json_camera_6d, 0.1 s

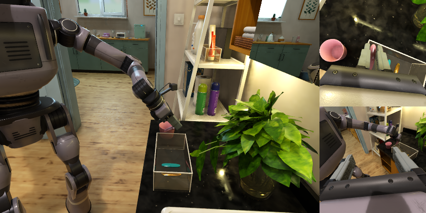R -378 -73 299, 47 -15 87, 87 27 -42, 94. L 69 71 717, 61 64 46, 20 44 -87, 17. Camera 508, 2 -91 -42
{"right": {"position": [-0.378, -0.073, 0.299], "rotation": [0.169, -0.951, -0.260, 0.865, 0.270, -0.423], "gripper": 0.094}, "left": {"position": [0.069, 0.071, 0.717], "rotation": [0.765, -0.628, -0.143, 0.200, 0.443, -0.874], "gripper": 0.017}}

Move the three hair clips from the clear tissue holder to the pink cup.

{"right": {"position": [-0.378, -0.073, 0.299], "rotation": [0.169, -0.951, -0.260, 0.865, 0.269, -0.423], "gripper": 0.094}, "left": {"position": [0.070, 0.063, 0.733], "rotation": [0.683, -0.718, -0.133, 0.285, 0.429, -0.857], "gripper": 0.007}}
